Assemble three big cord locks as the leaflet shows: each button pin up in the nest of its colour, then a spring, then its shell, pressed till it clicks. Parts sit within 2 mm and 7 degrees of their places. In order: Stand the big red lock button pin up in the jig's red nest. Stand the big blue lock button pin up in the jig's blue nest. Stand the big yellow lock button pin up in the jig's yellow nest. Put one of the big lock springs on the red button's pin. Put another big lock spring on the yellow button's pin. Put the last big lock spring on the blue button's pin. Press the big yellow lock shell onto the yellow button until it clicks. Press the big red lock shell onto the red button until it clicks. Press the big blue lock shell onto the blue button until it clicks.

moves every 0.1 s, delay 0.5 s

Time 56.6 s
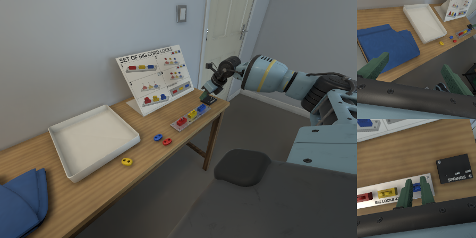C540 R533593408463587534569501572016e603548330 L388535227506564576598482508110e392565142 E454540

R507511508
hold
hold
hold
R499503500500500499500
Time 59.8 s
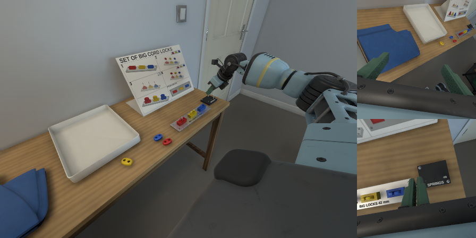C540 R535592410464587535570500572004e603547331 L388535227506564576598482508110e392564142 E454540

R479503476
R486503484
R493502492
hold
R500500500501500500500
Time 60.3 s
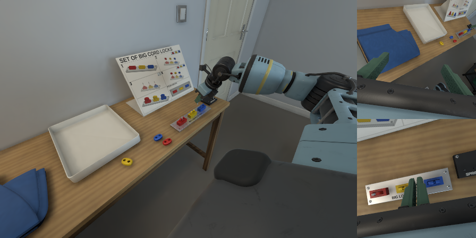C540 R518592390465587534570500572004e604547330 L388535227506564576598482508110e392564142 E454540

hold
hold
R500501500
R501503500
R501505499
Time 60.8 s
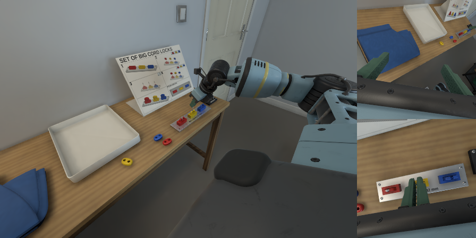C540 R514593386464587535570500572004e603548331 L388535227506564576598482508110e392564142 E454540

R501504499
R500504500
R500504500
R500504500
R500504500
R500505500
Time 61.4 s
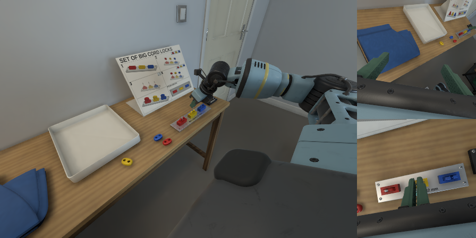C540 R515594386464587535570500572004e603548331 L388535227506564576598482508110e392564142 E454540

R500506500
R500506500500499500500
R500504500
hold
hold
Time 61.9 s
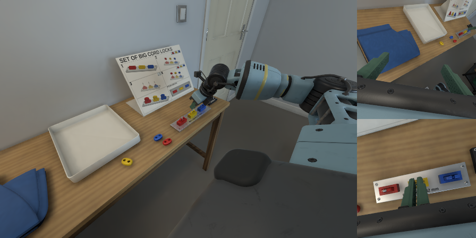C540 R515596386464587535570500572004e603548331 L388535227506564576598482508110e392564142 E454540

R500500500500500500512
hold
hold
hold
R500499500
